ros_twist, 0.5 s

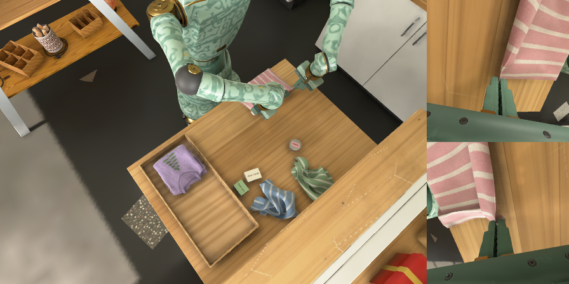R 534 -104 54, -23 5 -97, 97 1 -23, 2. L 549 121 53, -23 -5 -97, -97 1 23, 2. Base. Camera 815 -543 1011, -28 20 -94, 61 79 -1

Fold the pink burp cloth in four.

right_twist: {linear: {x: 0.113, y: 0.003, z: 0.004}, angular: {x: 0.00, y: -0.20, z: 0.00}}
right_gripper: {position: 0.001}
left_twist: {linear: {x: 0.113, y: 0.002, z: 0.004}, angular: {x: 0.01, y: -0.20, z: 0.01}}
left_gripper: {position: 0.000}
cmd_vel: {linear: {x: 0.000, y: 0.000}, angular: {z: 0.000}}
